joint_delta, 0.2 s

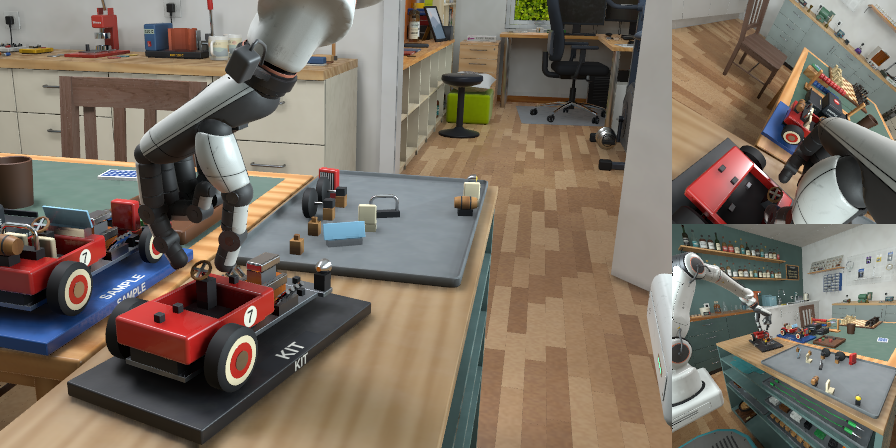R joints -30 22 91 -41 49 36, 668 293 873, -6 -2 -100, 100 -5 -6, 19, tips 21 38 177, 21 95 178, 9 62 104, -14 57 93, -30 54 83. Torso joints 363. Base. Camera 304 948 1137, 30 -91 -30, -95 -31 1

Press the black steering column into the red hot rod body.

R503500482506519478500t500500500i500499500m500500502r500500500l500501501 B500500500
